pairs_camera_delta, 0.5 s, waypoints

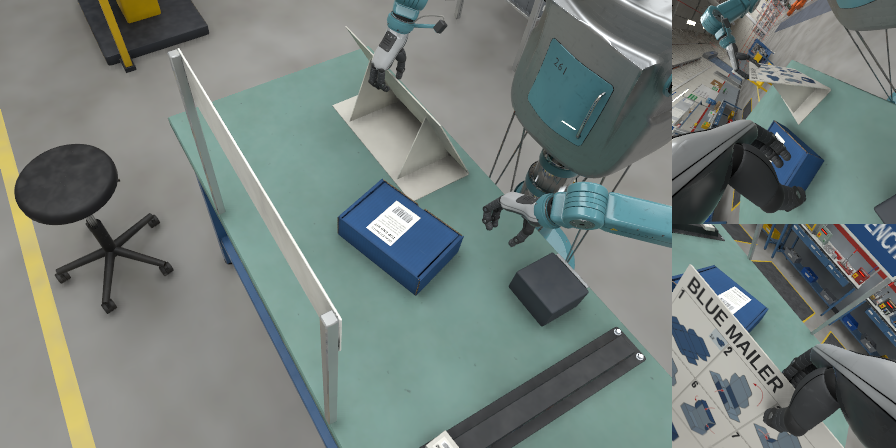R 138 -357 1330, 19 42 89, -76 63 -14, 30, tips 15 22 124, 21 68 125, 4 66 125. L 354 17 1127, -15 64 76, 59 67 -45, 40, tips 15 -19 125, 21 -74 125, 4 -74 125. Base. Camera 1135, 0 -56 -83

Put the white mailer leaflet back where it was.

R: position x=-8 y=-6 z=-14 grip=-4 thumb thumb_x=+0 thumb_y=+4 thumb_z=+0 index index_x=+0 index_y=+1 index_z=+0 middle middle_x=+0 middle_y=+0 middle_z=+0 | L: position x=+0 y=+0 z=+0 grip=+1 thumb thumb_x=+0 thumb_y=+0 thumb_z=+0 index index_x=+0 index_y=+0 index_z=+0 middle middle_x=+0 middle_y=+0 middle_z=+0
